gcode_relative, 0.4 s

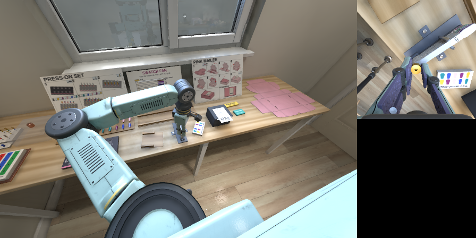R 574 -180 85, 0 0 -100, 74 -67 0, 17. Base. Camera 230 -28 589, 63 -24 -74, -35 -94 0

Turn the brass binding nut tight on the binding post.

G91 G1 X-1.1 Y-0.5 Z-0.1 A0.1 B-0.5 C-48.1 S0.4
